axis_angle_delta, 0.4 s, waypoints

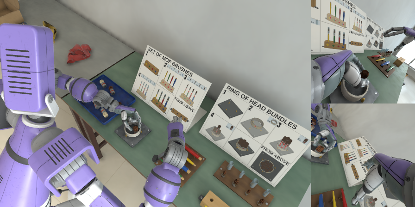R 497 -314 171, 46 10 -88, 59 71 39, 96, tips 15 -12 123, 21 106 124, 4 106 125, -13 107 122. L 440 -97 59, -32 -79 -52, -93 38 -1, 16, tips 15 -26 124, 15 -71 125, 7 -44 67, -10 -41 60. Base. Camera 37 -623 1062, 46 43 -78, 69 -72 0

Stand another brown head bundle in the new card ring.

right position: 0.0 0.0 0.0; thumb: 0.0 0.0 0.0; index: 0.0 0.0 0.0; ring: 0.0 0.0 0.0
left position: 0.0 0.5 2.9; rotation: 0.95 -0.31 -0.02 1.1; gripper: 1.8; thumb: 0.0 0.2 0.0; index: 0.0 0.1 0.0; middle: 0.0 0.0 0.5; ring: 0.0 0.1 0.5
